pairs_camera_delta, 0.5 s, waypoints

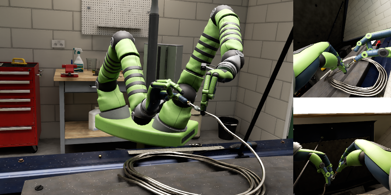R 104 -3 822, 66 12 -74, -36 -82 -45, 4, tips 14 25 146, 17 55 143, 4 33 83. L 164 34 797, -37 90 -24, 31 37 88, 0, tips 14 -33 146, 14 -50 144, 7 -36 66. Camera 368, 5 -97 -22

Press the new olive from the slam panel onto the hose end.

R: position x=-4 y=-2 z=+3 rotation rx=+0.5 ry=-0.5 rz=+0.2 grip=+3 thumb thumb_x=-1 thumb_y=-3 thumb_z=+0 index index_x=+0 index_y=-1 index_z=+0 middle middle_x=+0 middle_y=+0 middle_z=+1 | L: position x=-1 y=-1 z=+1 rotation rx=+0.0 ry=+0.1 rz=+0.1 grip=+1 thumb thumb_x=+3 thumb_y=-35 thumb_z=-6 index index_x=+6 index_y=+29 index_z=-16 middle middle_x=+0 middle_y=+0 middle_z=+0
